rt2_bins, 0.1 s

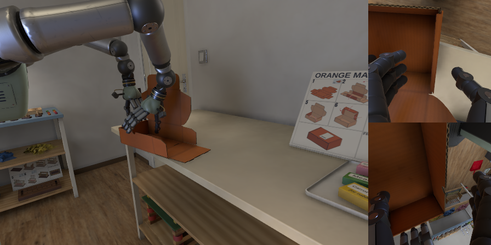R 493 -36 83, -36 36 -86, -93 -13 33, 126, tips 0 -75 145, 23 74 147, 0 74 147, -23 74 146. L 521 106 106, 2 -8 -100, -18 98 -8, 72, tips 0 45 145, 23 -45 147, 0 -45 147, -23 -45 147. Base. Camera 127 -892 326, 54 81 -24, 82 -57 -7

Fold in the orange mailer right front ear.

0 131 110 127 120 124 132 0 128 128 128 128 128 128 128 128 128 128 128 128 128 126 128 132 128 105 65 128 130 128 128 126 128 128 126 128 128 126 128 128 128 128
